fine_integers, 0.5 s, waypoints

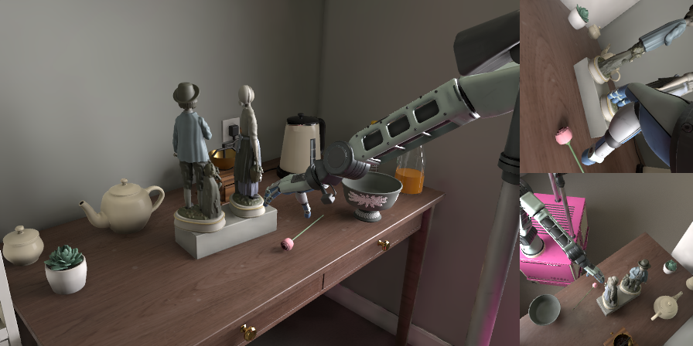R 566 494 127, 34 11 -93, 22 96 19, 81, tips 13 -14 101, 18 93 102, 3 93 104, -10 93 100, -24 90 84. Camera -424 552 602, 93 1 -36, 2 -100 2
56599,49446,12728,3637,27776,2223,8060,1259,-1373,10134,1788,9262,10229,343,9305,10356,-1035,9330,10042,-2359,8997,8437

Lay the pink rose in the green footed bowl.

57272,48968,10685,9326,31549,732,8060,1318,-1379,10143,1739,9306,10268,351,9297,10295,-1026,9354,10074,-2369,9159,8225
